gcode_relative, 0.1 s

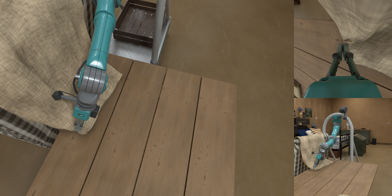R 1181 140 852, 44 -29 -85, -90 -19 -40, 4. Camera 1294 415 1463, -44 -9 -89, -27 96 4

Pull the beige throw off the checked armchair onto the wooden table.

G91 G1 X-0.5 Y-0.3 Z-0.2 A0.0 B0.0 C0.0 S5.8
